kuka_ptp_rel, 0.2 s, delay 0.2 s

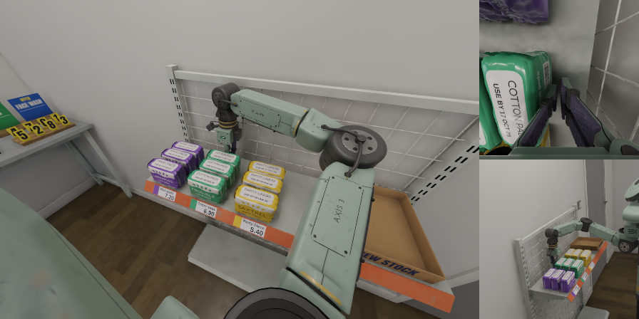R joints 10 108 -85 92 -72 94 -15, 643 329 42, 0 0 -100, 99 14 0, 5. Torso joints 618. Base. Camera 229 42 457, 66 38 -65, 50 -87 0

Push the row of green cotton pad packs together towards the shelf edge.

PTP_REL {A1 0.04, A2 0.03, A3 0.04, A4 0.27, A5 0.04, A6 -0.05, A7 0.23}
GRIP(7.5)
